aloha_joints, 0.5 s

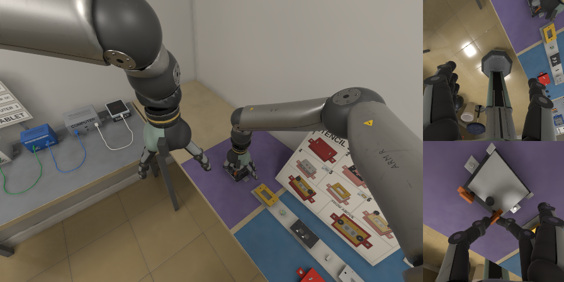R joints 92 10 -128 69 -55 14 -111, 604 -106 908, 0 -1 -100, -11 -99 1, 7, tips 0 -14 145, 23 84 143, 0 11 146, -23 88 141. L joints 132 27 -107 125 -71 32 -82, 402 87 1225, 0 0 -100, 0 -100 0, 126, tips 0 76 145, 23 -74 147, 0 -74 147, -23 -74 147. Torso joints 860. Base. Camera 137 1 1588, 69 0 -72, 0 -100 0
[2.307, 0.466, -1.861, 2.174, -1.237, 0.567, -1.433, 1.00, 0.000, 0.076, 0.145, 0.023, -0.074, 0.147, 0.000, -0.074, 0.147, -0.023, -0.074, 0.147, 1.602, 0.172, -2.228, 1.210, -0.962, 0.239, -1.931, 0.06, 0.000, -0.014, 0.145, 0.023, 0.084, 0.143, 0.000, 0.011, 0.146, -0.023, 0.088, 0.141, 0.860, 0.000, 0.000, 0.000]

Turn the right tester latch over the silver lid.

[2.307, 0.467, -1.861, 2.174, -1.237, 0.567, -1.435, 1.00, 0.000, 0.076, 0.145, 0.023, -0.074, 0.147, 0.000, -0.074, 0.147, -0.023, -0.074, 0.147, 1.593, 0.165, -2.160, 1.162, -1.038, 0.238, -1.725, 0.08, 0.000, -0.015, 0.145, 0.023, 0.084, 0.142, 0.000, 0.013, 0.146, -0.023, 0.089, 0.141, 0.860, 0.000, 0.000, 0.000]
